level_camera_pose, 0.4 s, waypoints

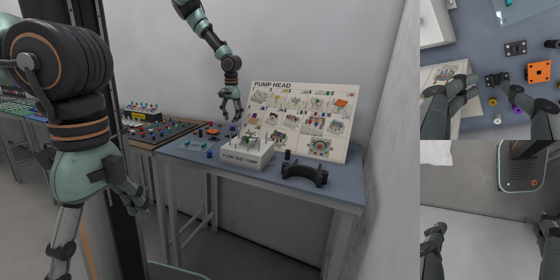R -146 237 237, 0 100 0, 30 0 95, 126, tips 0 -75 146, 12 74 147, -12 74 147. L 92 265 987, 1 100 0, -71 0 70, 31, tips 0 24 145, 12 -23 146, -12 -24 147. Base. Camera 374, -1 35 94, 100 2 0
R463559309500600500530500595126t500500500i500500500m500500500 L523566497501600500429500570031t500500500i500500500m500500500 B500500500

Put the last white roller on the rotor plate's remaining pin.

L527575520504600500456501590030
